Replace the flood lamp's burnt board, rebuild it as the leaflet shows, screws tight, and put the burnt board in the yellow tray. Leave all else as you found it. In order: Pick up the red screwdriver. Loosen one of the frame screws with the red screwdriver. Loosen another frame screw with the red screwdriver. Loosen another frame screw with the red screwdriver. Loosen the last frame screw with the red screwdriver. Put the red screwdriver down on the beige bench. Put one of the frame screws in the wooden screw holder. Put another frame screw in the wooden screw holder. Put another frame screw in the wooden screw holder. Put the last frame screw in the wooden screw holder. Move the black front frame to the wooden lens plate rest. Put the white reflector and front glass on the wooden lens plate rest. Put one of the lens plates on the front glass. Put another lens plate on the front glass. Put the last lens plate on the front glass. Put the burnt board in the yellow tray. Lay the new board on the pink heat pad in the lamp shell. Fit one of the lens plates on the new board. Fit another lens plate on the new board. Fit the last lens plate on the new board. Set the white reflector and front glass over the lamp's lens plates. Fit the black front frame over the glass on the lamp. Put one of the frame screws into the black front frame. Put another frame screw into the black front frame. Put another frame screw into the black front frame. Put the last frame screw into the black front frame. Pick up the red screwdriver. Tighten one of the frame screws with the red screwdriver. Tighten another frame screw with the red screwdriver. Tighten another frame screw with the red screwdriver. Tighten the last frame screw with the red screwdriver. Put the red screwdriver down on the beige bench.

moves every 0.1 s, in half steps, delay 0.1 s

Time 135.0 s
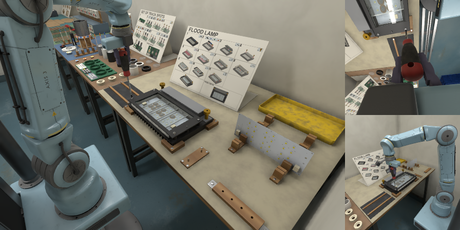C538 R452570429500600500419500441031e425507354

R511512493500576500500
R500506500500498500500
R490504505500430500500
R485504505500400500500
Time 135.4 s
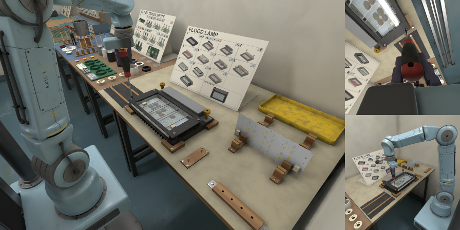C538 R454572428500600500407500463031e425507354

R483504505500396500500
R483504500498396499500
R484504498498396499500
R485504494500398500500
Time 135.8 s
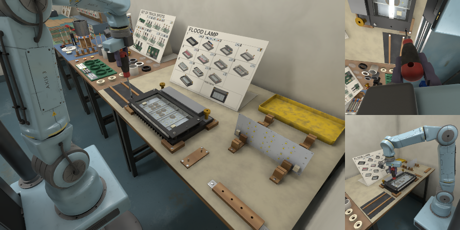C538 R450572429500600500459500409031e425507353

R486504491500398500500
R487504489500400500500
R491504488499402497500
R492504486499398497500
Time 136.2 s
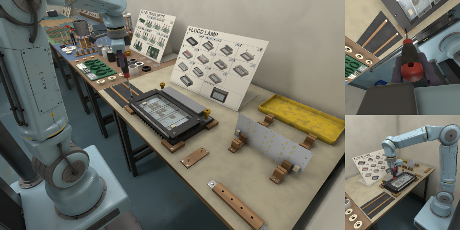C538 R447572427500600500531500405031e423507351

R497504484500400500500
R499504485500402500500
R501504485501404498500
R503504486501404498500
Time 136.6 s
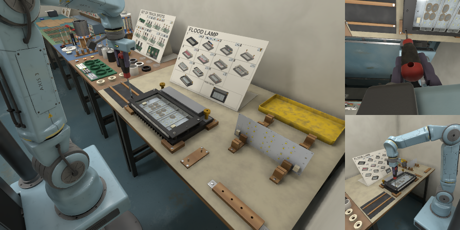C538 R446571424499600500587501451031e422506348

R507504488501404498500
R510504489501404498500
R512504490501404498500
R514504490501404498500
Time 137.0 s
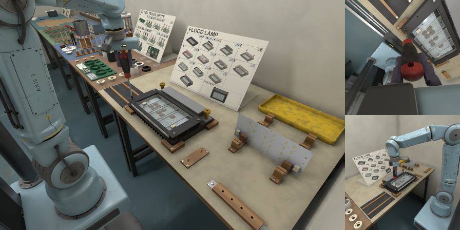C538 R448571421500600500598500519031e421506346

R515504493503402499500
R516504497501404498500
R517504500500404500500
R516504502502406501500
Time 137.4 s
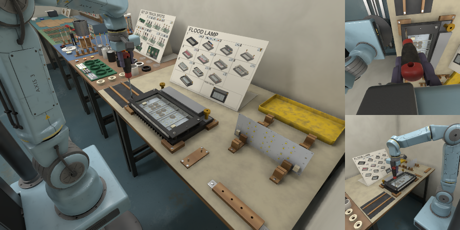C538 R451571420500600499562501579031e421506346

R516504504502404501500
R514504509501402498500
R513504511500402500500
R510504508502426501500
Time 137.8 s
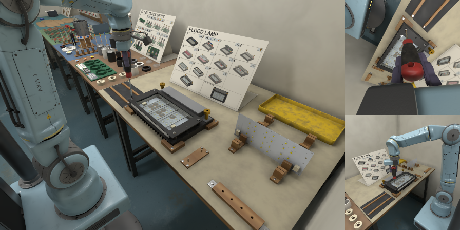C538 R454571421500600499495501600031e422506347

R503504503502466501500
hold
hold
R500504500500506500500
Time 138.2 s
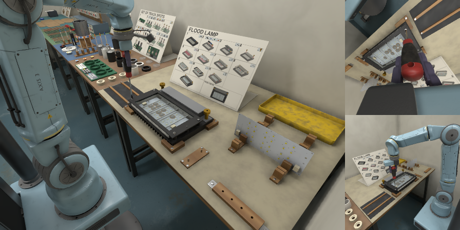C538 R455571421500600500471500596031e423506348

R495498496500542500500
R490494492500580500500
R486492491503594499500
R485494494501594498500
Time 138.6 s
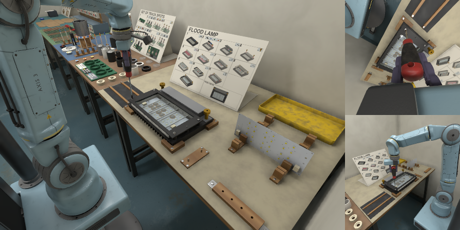C538 R454571420500600500512500599031e422506347

R484498496500592500500
R485500501500594500500
R485500501500592500500
R485500505500592500500
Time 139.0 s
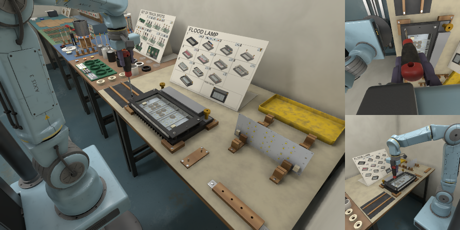C538 R450570420500600500574500567031e420506346

R486500508500592500500
R488500510500592500500
R490500511500594500500
R491500512500592500500
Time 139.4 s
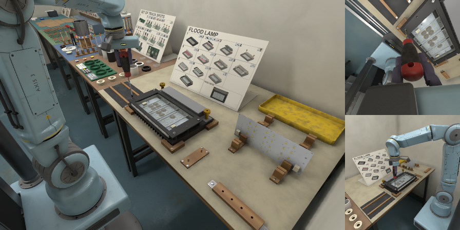C538 R447570421500600500600500502031e420506346

R494500515500592500500
R498500516500594500500
R500500517500594500500
R503500516500596500500
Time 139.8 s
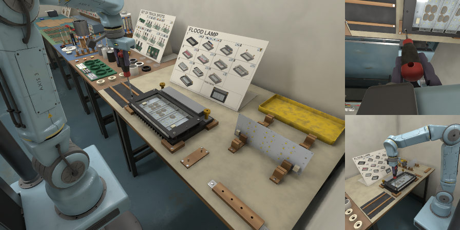C538 R446570425500600500577500437031e422506348

R505500515500596500500
R508500514502596501500
R510500512502596501500
R514500509500598500500
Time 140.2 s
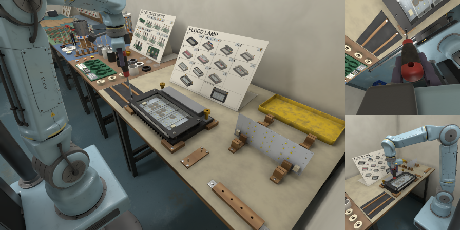C538 R448570428500600500515500401031e423507351

R514500507500598500500
R516500504500602500500
R517498500500602500500
R518500498500602500500
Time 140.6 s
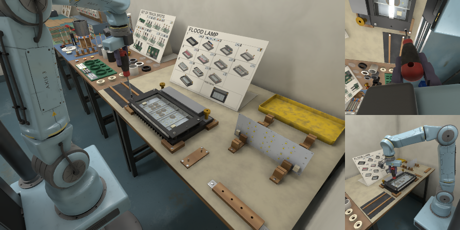C538 R451570429500600500443500418031e425507353

R515504495501600498500
R514510492501600498500
R508508495502556501500
R497506501500474500500
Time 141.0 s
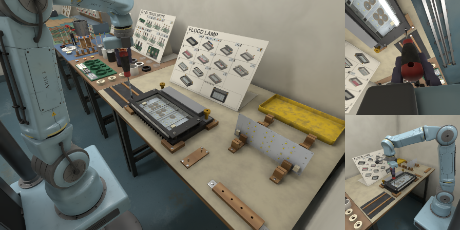C538 R454571428500600500403500477031e425507354

R486504508500416500500
R485504507500398500500
R484504503500398500500
R483504500500398500500
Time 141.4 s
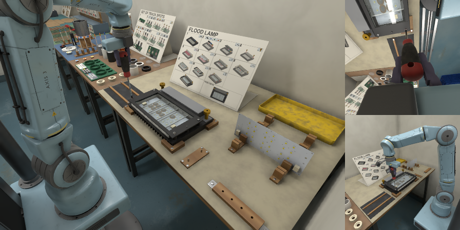C538 R452571429500600500431500427031e425507354

R484504496500394500500
R485504494498398499500
R486504491501400498500
R489504490500402500500
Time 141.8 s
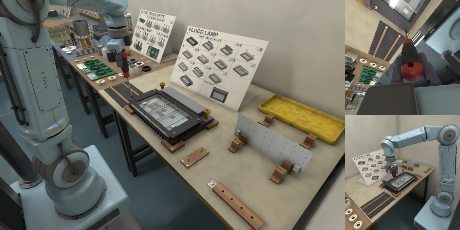C538 R448571428500600500501500400031e424507352

R492504486500398500500
R492504486499400497500
R497504484501402498500
R501504485500404500500
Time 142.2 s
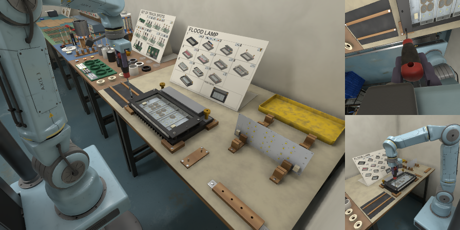C538 R446571425500600500568500427031e422506349

R503504486501404498500
R505504487501404498500
R507504486501404498500
R510504489501404498500
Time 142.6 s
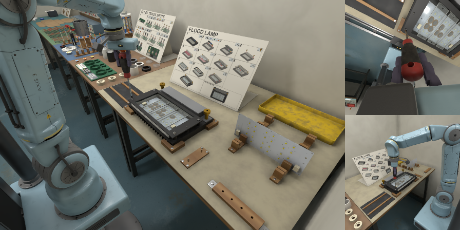C538 R447571422499600500599501490031e421506347

R512504491501406498500
R514504492501404498500
R515504495503402499500
R516504497503402499500
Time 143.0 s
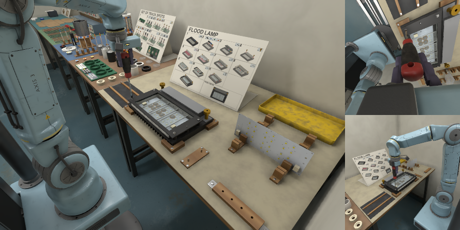C538 R449571420500600500582500557031e420506346

R516504502500406500500
R516504504500406500500
R517504506502402501500
R514504507502402501500
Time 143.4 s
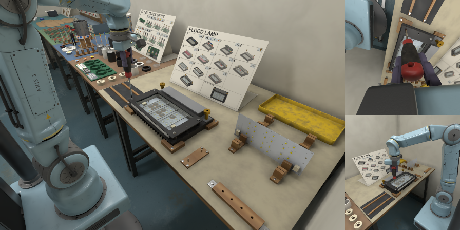C538 R453571420500600499525501597031e422506347

R512504509500406500500
R508504507500438500500
hold
hold
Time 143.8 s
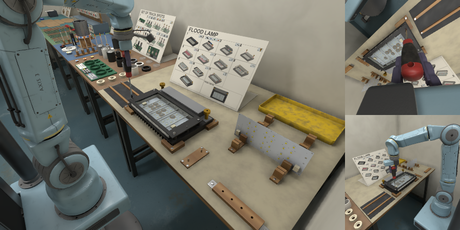C538 R455571421500600500472500596031e423506348

hold
R500492500
R501480498501502498500
R508474495501520498500
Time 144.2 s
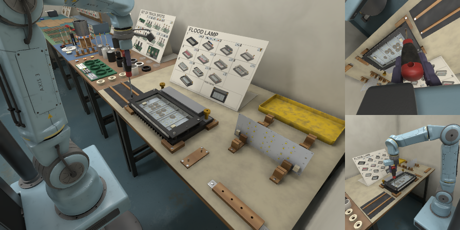C538 R455570421500600500472500596031e423506348

R517478489500544500500
R527482484499572502500
R535484479500594500500
R541490477501606498500
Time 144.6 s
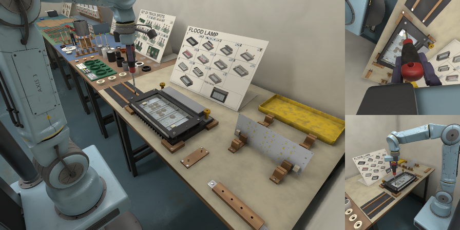C538 R460565419500600500513500599031e423506347

R541492475501610498500
R544494473500612500500
R543494475500614500500
R541496475500614500500
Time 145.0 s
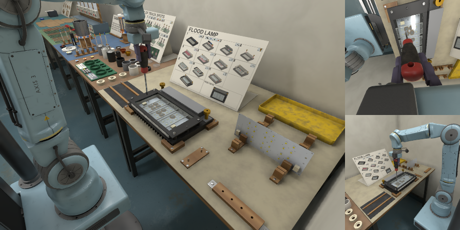C538 R469564413500600500583500556031e424506346

R541496475500612500500
R543498475500612500500
R543498475500614500500
R541498475500612500500
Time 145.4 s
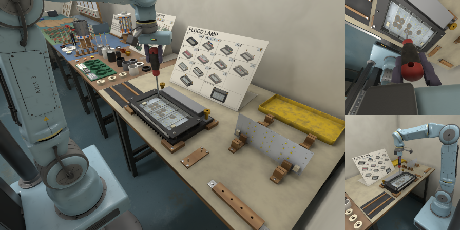C538 R478563408500600500597500474031e426506346

R541498475500612500500
R543500475500614500500
R543500475500612500500
R543500475498614499500
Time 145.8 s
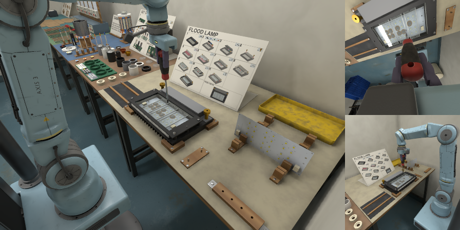C538 R488563402500600500543500410031e428507347

R541500475498612499500
R542502473500614500500
R544502474501614498500
R543502475501610498500e522504499
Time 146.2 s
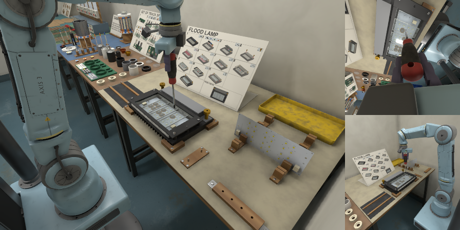C538 R497563397500600500459500409031e432507348

R541502475500612500500
R541502475500612500500
R541504477501612498500
R541506475501612498500
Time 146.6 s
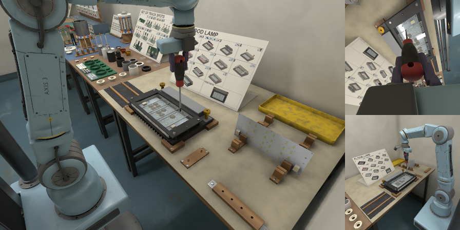C538 R506564392500600500404500472031e437508349

R541504475501610498500
R543506475500612500500
R541510475500610500500
R536512477501598498500
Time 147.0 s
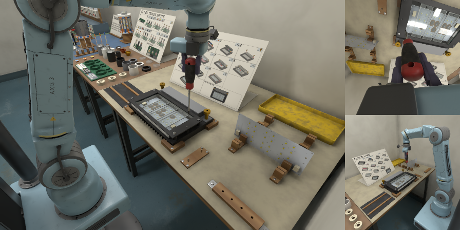C538 R516565386500600500416500554031e442510352

R530512483501580498500
R519512488501556498500
R512512491500534500500
R504506495500514500500
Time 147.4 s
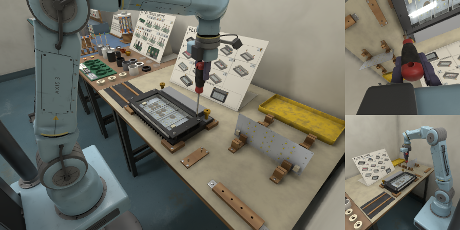C538 R522568382500600500456500590031e446511354

hold
hold
R500498500500500500500
R501500503
R504506506
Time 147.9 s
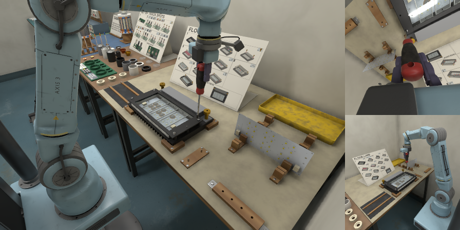C538 R522568382500600500459500591031e446512354

R507512509
R508516507
R505516504
R501512503
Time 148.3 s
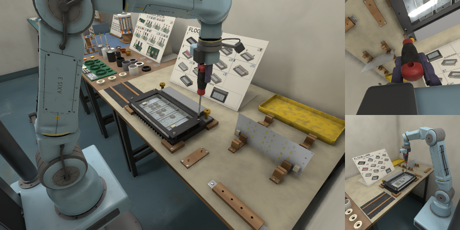C538 R523571384500600500459500591031e448512356

R499510502
R500508500
hold
hold
R502508507500458500500
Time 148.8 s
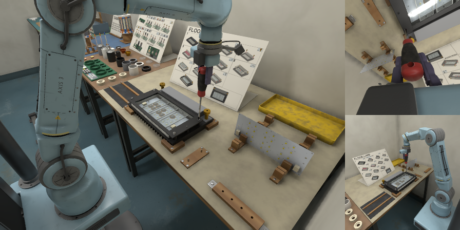C538 R524572384500600500459500591031e448512356

R505506515500416500500
R505506517499400502500
R502504518499396502500
R496504516500392500500
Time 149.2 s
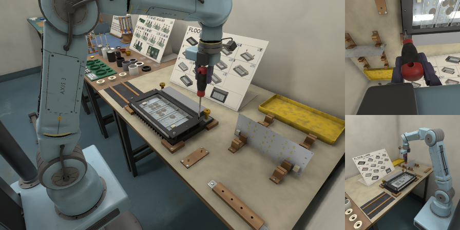C538 R524572386500600500420500560031e449513356

R494504517500392500500
R491504514500392500500
R489504513500394500500
R486504510500394500500
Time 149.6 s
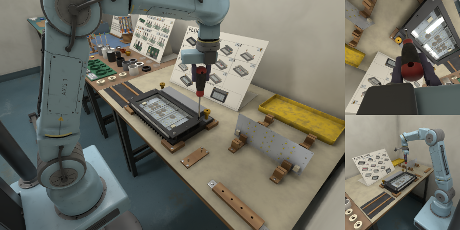C538 R523572390500600500401500483031e450513354

R485504507498394499500
R484504503500394500500
R484504498500394500500
R484504496500398500500
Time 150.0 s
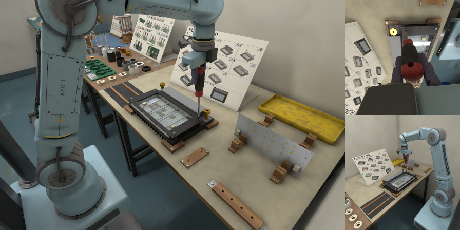C538 R519572391500600500444500417031e449512352

R488504493500400500500
R488504491500402500500
R490504488501400498500
R492504486501402498500
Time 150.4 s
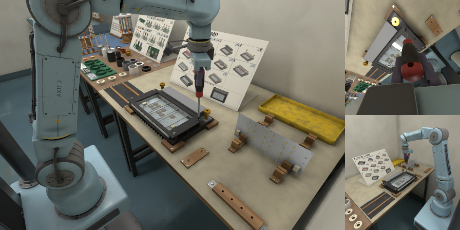C538 R516572390499600500516500401031e447511349

R497504486500402500500
R497504484500400500500
R499504485501404498500
R504504484501402498500
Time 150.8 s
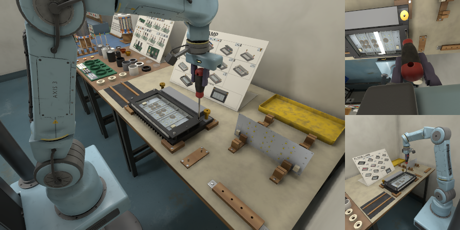C538 R515572386499600500579501438031e445510347

R507504486500404500500
R509504486500404500500
R510504489501404498500e510502484
R512504490501402498500
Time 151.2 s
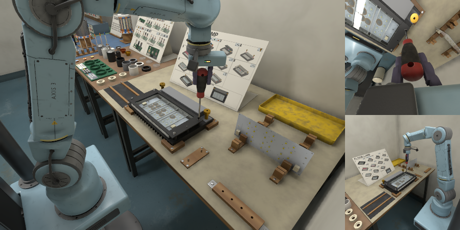C538 R516572383500600500600500506031e445510345

R515504493502402501500
R517504495500402500500
R513502499500422500500
R502498501503492499500
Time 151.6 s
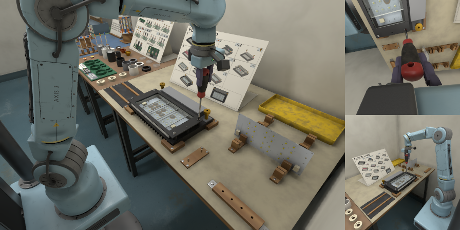C538 R519572381500600499570500571031e448511342

R491492501503566499500
R485492505501594498500
R484496509500598500500
R488498510500596500500
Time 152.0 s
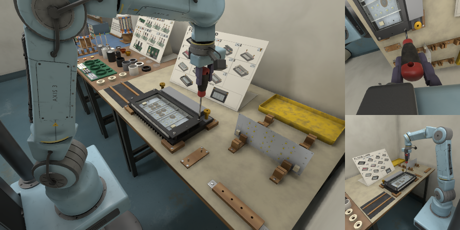C538 R517571382500600500588499548031e447510343

R490498511500594500500
R491500514500594500500
R494500515500594500500
R498500516500594500500
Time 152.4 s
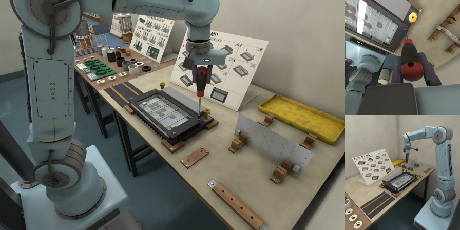C538 R515571384500600500598500479031e445510345

R501500515500594500500
R503500516500594500500
R505500515500596500500
R508500514500596500500
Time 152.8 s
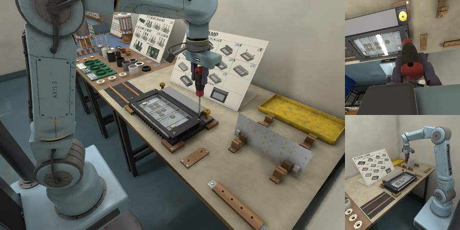C538 R515571388500600500559500419031e445510347

R510500512500596500500
R513500511500600500500
R516500508500600500500
R518500504500602500500
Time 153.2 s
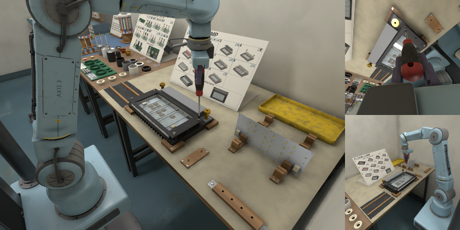C538 R517571390500600500489500401031e447511350

R517500500500604500500
R516500497501604498500
R515500495501606498500e509504503
R514498492500604500500
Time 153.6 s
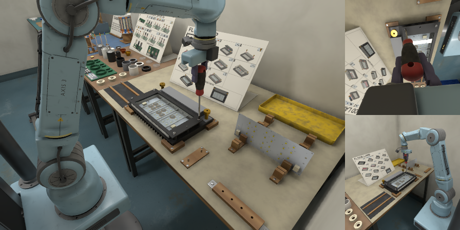C538 R521571391500600500422500438031e449512353

R513498488502606501500
R511500487501606498500
R508504484501606498500
R504510484501602498500
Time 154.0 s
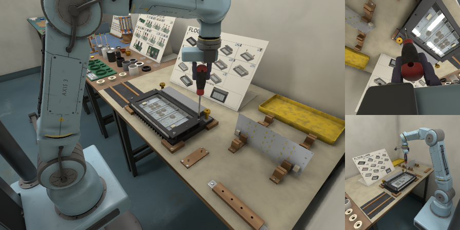C538 R524571388500600500401500514031e450513355

R500510487500562500500
R500506504500478500500
R499504515500416500500
R494504517500394500500
